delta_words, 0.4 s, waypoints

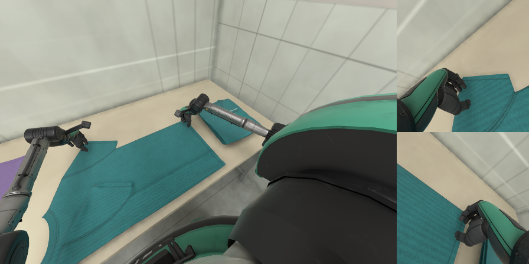R -53 528 539, 0 100 -1, -57 1 82, 27, tips 15 26 125, 21 68 125, 4 69 126, -12 69 121, -27 71 109. L -522 525 367, 0 100 0, 57 0 -82, 28, tips 15 -25 125, 21 -69 126, 4 -68 125, -13 -69 122, -27 -71 109. Base. Head -34 46. Camera 1382, 2 74 67, 100 -3 0

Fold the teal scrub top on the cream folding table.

R near 1 open 1t500500500i500500500m500500500r500500500l500500500 L up 1 open 1t500500499i500500499r500500500l500500500 B550500500
